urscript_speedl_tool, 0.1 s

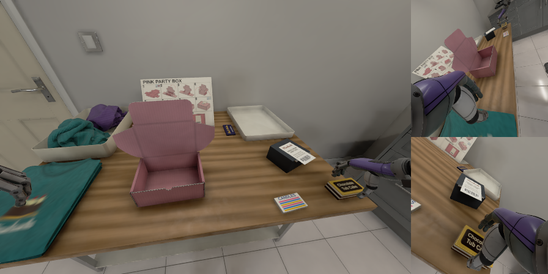R 502 417 295, 0 100 0, -17 0 99, 72, tips 15 4 124, 21 90 125, 4 91 125, -13 91 122. L -430 291 148, 0 100 0, -72 0 -69, 30, tips 15 -24 125, 21 -70 125, 4 -69 126, -12 -70 122. Base. Camera 462, 0 59 81, 100 0 0

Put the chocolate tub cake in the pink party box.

speedl(in_tool([0.003, 0.003, 0.063, 0.00, 0.00, 0.00]), a=5) # right
rq_move(64) # right
set_thumb([0.000, 0.000, 0.000]) # right
set_index([0.000, 0.000, 0.000]) # right
set_middle([0.000, 0.000, 0.000]) # right
set_ring([0.000, 0.000, 0.000]) # right
speedl(in_tool([0.000, 0.000, 0.000, 0.00, 0.00, 0.00]), a=5) # left
rq_move(175) # left
set_thumb([0.000, 0.000, 0.000]) # left
set_index([0.000, 0.000, 0.000]) # left
set_middle([0.000, 0.000, 0.000]) # left
set_ring([0.000, 0.000, 0.000]) # left
set_base([0.000, 0.000, 0.00])
